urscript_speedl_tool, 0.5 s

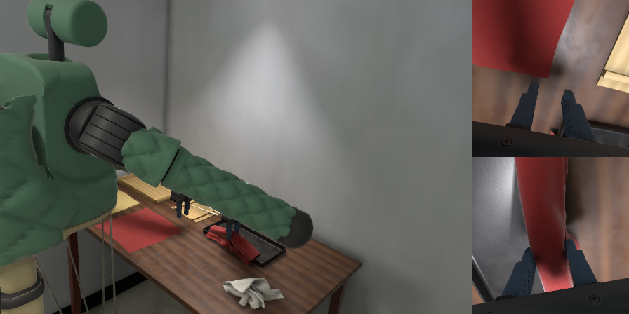R 68 895 1462, 0 100 0, -67 0 -75, 37. L -153 875 1565, 0 100 -1, 66 0 75, 31. Base. Camera 957, 3 35 94, 100 -9 0

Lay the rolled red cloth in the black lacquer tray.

speedl(in_tool([-0.001, -0.029, 0.007, 0.00, 0.00, 0.00]), a=5) # right
rq_move(174) # right
speedl(in_tool([0.000, 0.000, 0.000, 0.00, 0.00, 0.00]), a=5) # left
rq_move(184) # left
set_base([0.000, 0.000, 0.000])
